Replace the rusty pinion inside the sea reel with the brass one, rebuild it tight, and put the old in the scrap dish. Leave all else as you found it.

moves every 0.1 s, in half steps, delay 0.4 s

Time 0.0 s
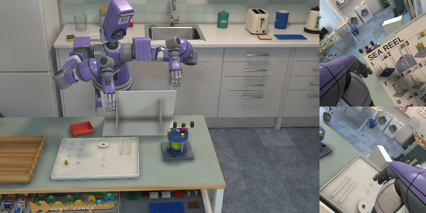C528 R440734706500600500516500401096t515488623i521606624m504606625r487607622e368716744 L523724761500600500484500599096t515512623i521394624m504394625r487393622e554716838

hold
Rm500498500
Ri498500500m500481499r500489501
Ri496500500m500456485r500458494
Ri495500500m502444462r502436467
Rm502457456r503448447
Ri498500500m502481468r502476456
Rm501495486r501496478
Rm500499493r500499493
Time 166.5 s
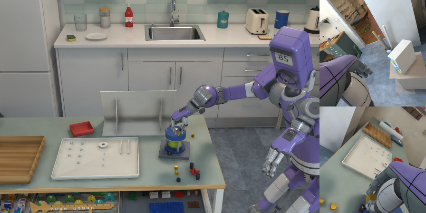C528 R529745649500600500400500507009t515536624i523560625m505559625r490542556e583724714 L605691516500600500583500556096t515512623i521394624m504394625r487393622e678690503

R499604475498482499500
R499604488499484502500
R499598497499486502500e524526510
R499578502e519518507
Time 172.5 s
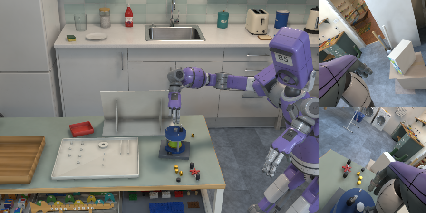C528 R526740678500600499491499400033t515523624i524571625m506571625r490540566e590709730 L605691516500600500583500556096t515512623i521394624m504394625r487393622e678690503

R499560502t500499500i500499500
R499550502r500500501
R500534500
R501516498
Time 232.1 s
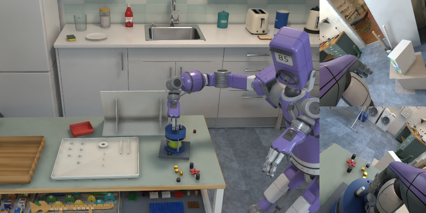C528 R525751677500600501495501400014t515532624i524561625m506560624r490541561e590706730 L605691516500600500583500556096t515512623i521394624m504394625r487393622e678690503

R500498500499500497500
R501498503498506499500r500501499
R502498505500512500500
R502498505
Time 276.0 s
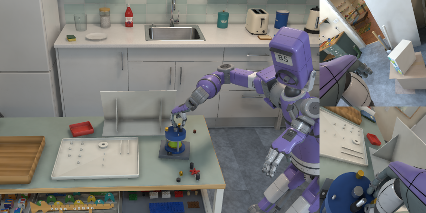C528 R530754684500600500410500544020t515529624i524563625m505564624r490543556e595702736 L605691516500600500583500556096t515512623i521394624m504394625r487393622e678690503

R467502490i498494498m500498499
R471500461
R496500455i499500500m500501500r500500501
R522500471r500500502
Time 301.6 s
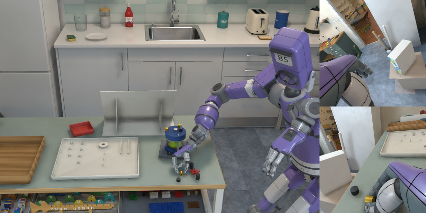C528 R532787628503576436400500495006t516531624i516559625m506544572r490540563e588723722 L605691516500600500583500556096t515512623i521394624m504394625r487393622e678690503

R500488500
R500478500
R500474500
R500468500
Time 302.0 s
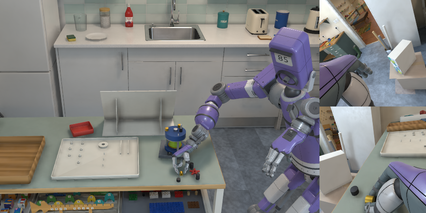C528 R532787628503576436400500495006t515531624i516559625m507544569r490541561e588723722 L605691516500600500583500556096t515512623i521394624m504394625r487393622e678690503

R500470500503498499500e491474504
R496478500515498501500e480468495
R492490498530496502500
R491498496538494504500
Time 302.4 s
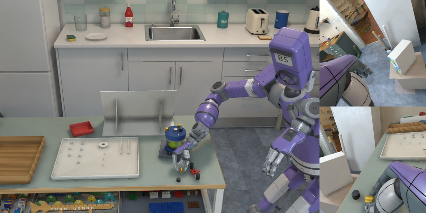C528 R532782628503576436400500495006t515531624i516559625m507544569r490541561e588721723 L605691516500600500583500556096t515512623i521394624m504394625r487393622e678690503

R491500496538494504500
R492498498538494504500
R492498498539494502500
R490498497538496504500
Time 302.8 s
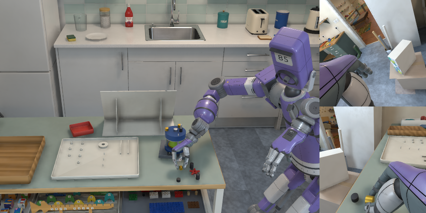C528 R531779629503585447400500493006t515531624i516559625m507544569r490541561e585716722 L605691516500600500583500556096t515512623i521394624m504394625r487393622e678690503

R491500496540496505500e468482453
R493500496538494504500e469482451
R491500496538494505500e471484450
R492502498539494506500
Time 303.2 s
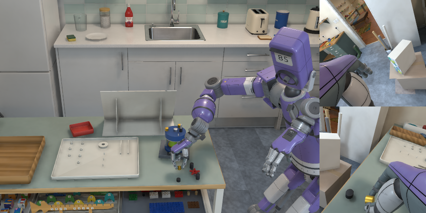C528 R529779629503596473401500489006t515531624i516559625m507544569r490541561e578712715 L605691516500600500583500556096t515512623i521394624m504394625r487393622e678690503

R491500496539494506500
R493502496538496505500
R493502496538496505500
R493502496538494508500
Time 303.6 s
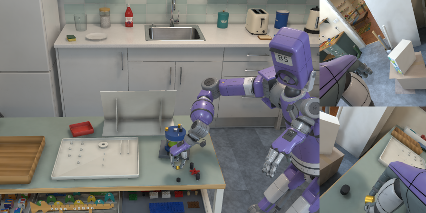C528 R527779630500600500401500485006t515531624i516559625m507544569r490541561e572709705 L605691516500600500583500556096t515512623i521394624m504394625r487393622e678690503

R493504496538494508500
R493504496537496507500e488496438
R492504498538496508500e491496437
R492504498538494510500e495500439
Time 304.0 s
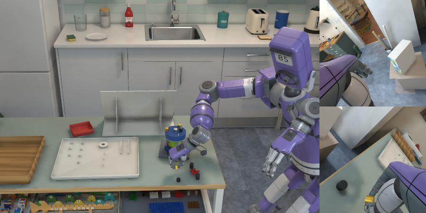C528 R525779630495596527402500482006t515531624i516559625m507544569r490541561e568708693 L605691516500600500583500556096t515512623i521394624m504394625r487393622e678690503

R495506497538494510500
R495506497538494508500
R495506497534496508500
R496512500521498506500
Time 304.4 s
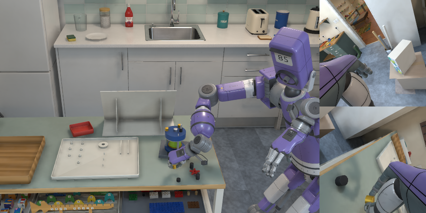C528 R524780631490587549402500479006t515531624i516559625m507544569r490541561e565707681 L605691516500600500583500556096t515512623i521394624m504394625r487393622e678690503

R497520501
R500522500
R500518500
R500510500500498500500
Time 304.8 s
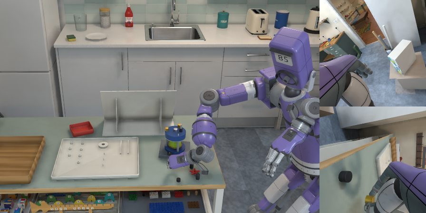C528 R522780631482570569403500475006t515531624i516559625m507544569r490541561e566709669 L605691516500600500583500556096t515512623i521394624m504394625r487393622e678690503

hold
hold
hold
R500502500
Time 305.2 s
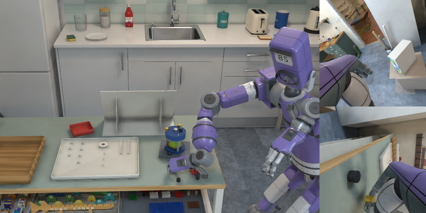C528 R522784631481567572403500475006t515531624i516559625m507544569r490541561e567712666 L605691516500600500583500556096t515512623i521394624m504394625r487393622e678690503

R500506500
R500510500
R500508500
R500508500
R500506500
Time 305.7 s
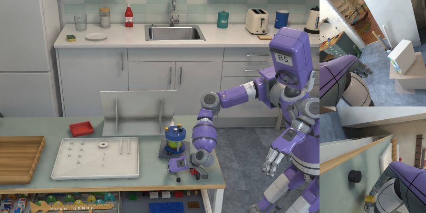C528 R522785631481567572403500474006t515531624i516559625m507544569r490541561e567712667 L605691516500600500583500556096t515512623i521394624m504394625r487393622e678690503

hold
hold
hold
Rt500502500i500498500
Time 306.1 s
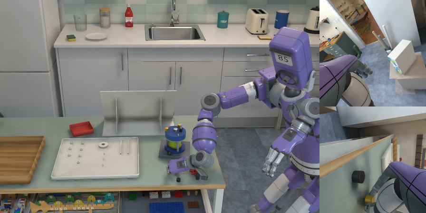C528 R522787631481567572403500474006t515531624i516559625m507544569r490541561e567713666 L605691516500600500583500556096t515512623i521394624m504394625r487393622e678690503

Rt500499500i500499500
Ri500501500
Rt500498500i500502500
Rt500498500i500503500
Rt500497500i499503500
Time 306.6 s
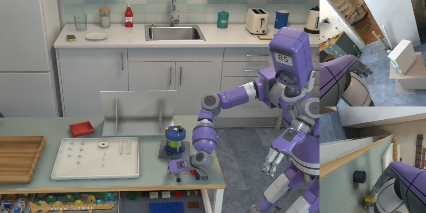C528 R522787631481567572403500474006t515531624i516560625m507544569r490541561e567714666 L605691516500600500583500556096t515512623i521394624m504394625r487393622e678690503

Rt500496500i499506500m500500502r500500502
Rm500499503r500499503
Ri500505500m500499504r500499504
hold
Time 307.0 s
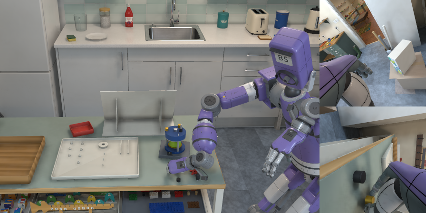C528 R522787631481567572403500474009t515529624i516562626m507544569r490541561e567714666 L605691516500600500583500556096t515512623i521394624m504394625r487393622e678690503

Rm500500502r500500502
Rm500501502
hold
hold
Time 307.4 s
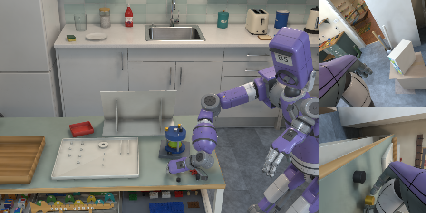C528 R522787631481567572403500474015t515525624i515567626m507543572r490540565e567714666 L605691516500600500583500556096t515512623i521394624m504394625r487393622e678690503

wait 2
R500498500
hold
R500494500
R500490500
R500482500e496484500
R500478500
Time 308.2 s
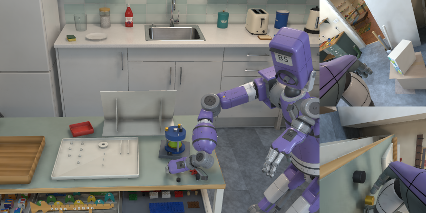C528 R522787631481567572403500474016t515525624i515569626m507544574r490540566e567714666 L605691516500600500583500556096t515512623i521394624m504394625r487393622e678690503

R500474500492500498500
R500474504479502494500
R499472506467502490500
R497470505462500490500
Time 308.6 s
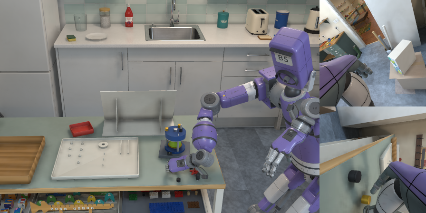C528 R522784631481567572403500474016t515525624i515569626m507544574r490540566e567712666 L605691516500600500583500556096t515512623i521394624m504394625r487393622e678690503

R498472504462500490500
R497472505462500490500e502478568
R497474505461500489500e506478568
R499474506462500490500
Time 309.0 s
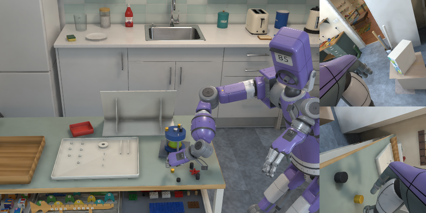C528 R522779631485579560403500475016t515525624i515569626m507544574r490540566e565708674 L605691516500600500583500556096t515512623i521394624m504394625r487393622e677690503

R499472506462500490500
R499476506462500490500
R497476505462500490500
R498476508462500490500
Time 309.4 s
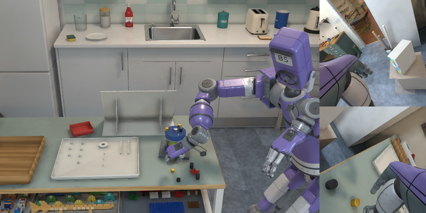C528 R522774631491593536403500474016t515525624i515569626m507544574r490540566e565703688 L605691516500600500583500556096t515512623i521394624m504394625r487393622e678690503

R499482506470500492500
R499492502
R500498500496500498500
hold
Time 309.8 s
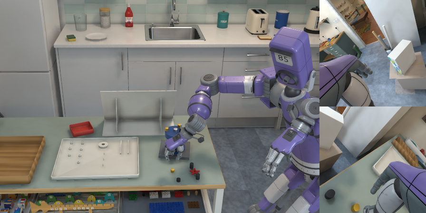C528 R521769631497599510403500474016t515525624i515569626m507544574r490540566e569702702 L605691516500600500583500556096t515512623i521394624m504394625r487393622e677690503

hold
Rt500499500i500502500
Rt500492502i501511502m499501512
Rt500478502i501523502m498511533
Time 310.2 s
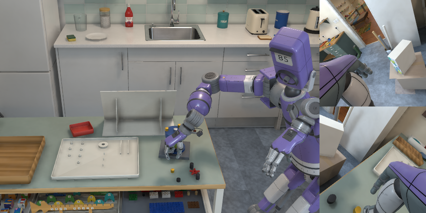C528 R522767631500600500403500474016t515525624i515569626m507544574r490540566e572702707 L605691516500600500583500556096t515512623i521394624m504394625r487393622e678690503

Rt500469499i504530499m497536547
Rt500471497i508526497m498554538
Ri507515497m502551519
Rm503531503
Rm502514499
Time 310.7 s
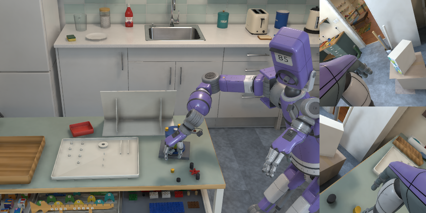C528 R522767632500600500403500475030t515517626i516580628m506544588r490540566e572702708 L605691516500600500583500556096t515512623i521394624m504394625r487393622e678690503

hold
R500504500500504500500t500509501i500495501m500494500
R500510504500514500500t500515501i500490501m500488500
R502522505500516500500t500515501i500488501m500488500
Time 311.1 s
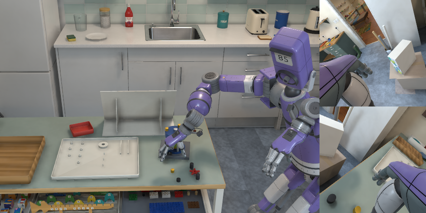C528 R522767632500600500403500475096t515488623i523606624m506603626r490540566e572702707 L605691516500600500583500556096t515512623i521394624m504394625r487393622e678690503

R503536504t500512500m500488500e499512493
R502536501t500512500i500492499m500488500
R500520500t500514500i500491499m500488500
Rt500513500i500490500m500488500
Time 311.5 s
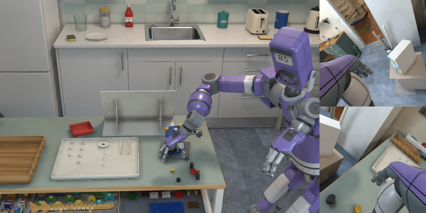C528 R522768632500600500402500480083t515499624i523597627m506597625r490540566e571703707 L605691516500600500583500556096t515512623i521394624m504394625r487393622e678690503

Rt500510500i500489500m500488500
Rt500509500i500488500m500488500
Rt500507500i500488500m500490500
R500504500t500502500i500493500m500495500
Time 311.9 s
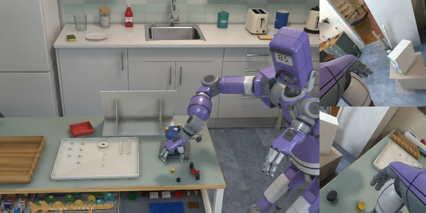C528 R522774632500600500402500482055t515514625i523586625m506583625r490540566e571705706 L605691516500600500583500556096t515512623i521394624m504394625r487393622e677690503

R500518500500502500500t500503500i500495500m500497500
R500534500t500502499i500498499
R502548501t501507498i500497499m500496499r500500498
R500550500t500501500i500499500m500499500r500499500
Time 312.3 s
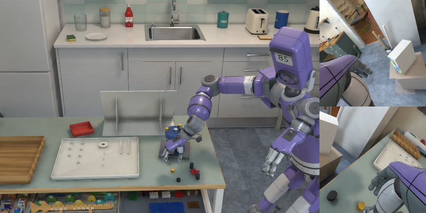C528 R522774632500600500402500482031t515524625i523572626m506569625r490540566e571705706 L605691516500600500583500556096t515512623i521394624m504394625r487393622e677690503

R500540500t500504499i500497500m500498499r500500499
R500526500t500505499i500497500m500498499r500500497
R500514500t500499500i500501500m500501500r500500501
Rt500496501i500501500m500502501r500500502
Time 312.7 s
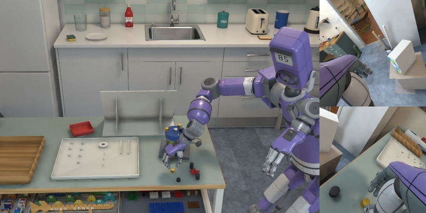C528 R522781633500600500401500483024t515529623i523568625m506566625r490540565e572708705 L605691516500600500583500556096t515512623i521394624m504394625r487393622e677690503

R500500500
hold
hold
Ri500501500m500499500
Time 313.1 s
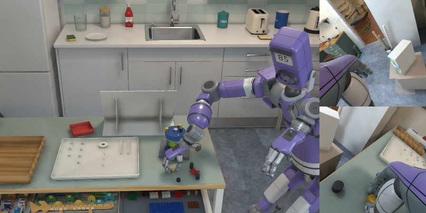C528 R522786632500600500401500483021t515531623i523567625m506565624r490540564e572712703 L605691516500600500583500556096t515512623i521394624m504394625r487393622e677690503

Rt500504500i500495500m500495500
Ri500491500
Rt500504500m500495500
Rt500504500i500496500m500495500
Ri500498500
Rt500504500
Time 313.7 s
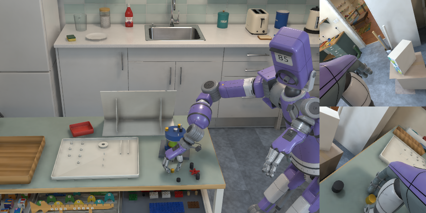C528 R522786632500600500401500483024t515527624i523567625m506566625r490540566e572712703 L605691516500600500583500556096t515512623i521394624m504394625r487393622e677690503

Rt500502499m500499499
Rt500507498i500497499m500497498r500500498
Rt501511496i499495498m500494497r500500497
Ri499495498
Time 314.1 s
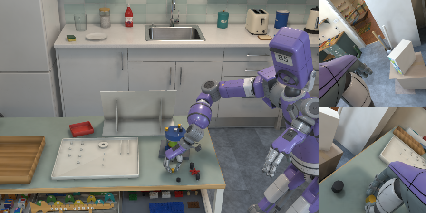C528 R522786632500600500401500483013t515532624i523559625m506560626r490540566e572712703 L605691516500600500583500556096t515512623i521394624m504394625r487393622e677690503

Rt500511497i499494498m500493498r500500497
Rt500510497r500500497
hold
Rr500500497
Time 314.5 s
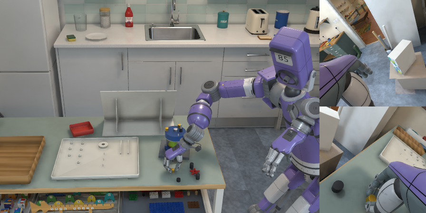C528 R522786632500600500401500483010t516534624i523558625m506559625r490540564e572712703 L605691516500600500583500556096t515512623i521394624m504394625r487393622e677690503

hold
R500486500500492500500i499495499r500501497
R500464500498482499500e498470517
R500436500498470499500e501452530
R500416500500458500500r500501498e504442536
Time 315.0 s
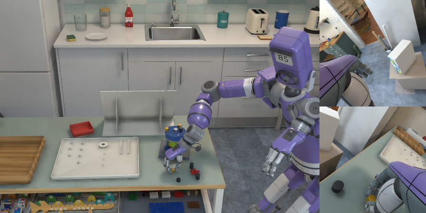C528 R522786632500600500401500483009t516534624i524557625m506558625r490540561e572712703 L605691516500600500583500556096t515512623i521394624m504394625r487393622e677690503

R501402503500448500500e511436541
R503398508500444500500e513436540
R503394517500442500500m499494497r500501499
R505400525501440498500
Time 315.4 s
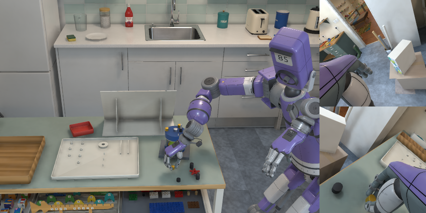C528 R522779632500600500404500472009t516534624i524557625m506558625r490541558e572707707 L605691516500600500583500556096t515512623i521394624m504394625r487393622e678690503

R507406544500436500500
R513428563498436499500
R517446582498440499500
R520464595499442497500
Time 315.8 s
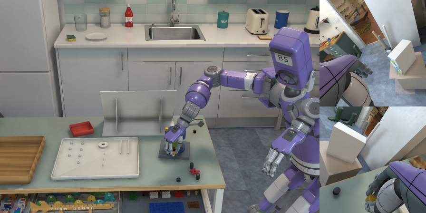C528 R523759634500600500422500438009t516534624i524557625m506558625r490542556e575694715 L605691516500600500583500556096t515512623i521394624m504394625r487393622e678690503

R520482599501446498500
R520498598501448498500
R516516575501456498500
R508532542501466498500e502508501
